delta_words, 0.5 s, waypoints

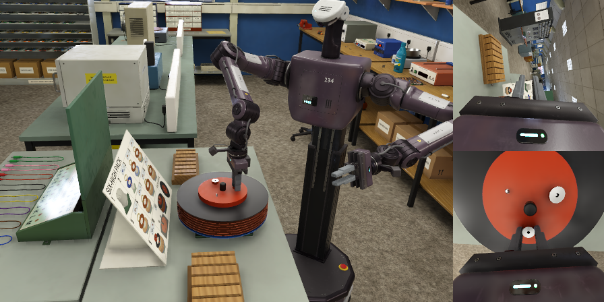R 48 709 1180, 0 100 0, -24 0 97, 25. L 328 538 942, -85 7 -52, -19 -96 19, 16. Base. Camera 1680, 1 44 90, 100 -2 0

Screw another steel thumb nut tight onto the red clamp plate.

R down 1 away 1 cw 56 close 25 L right 0 B500500500
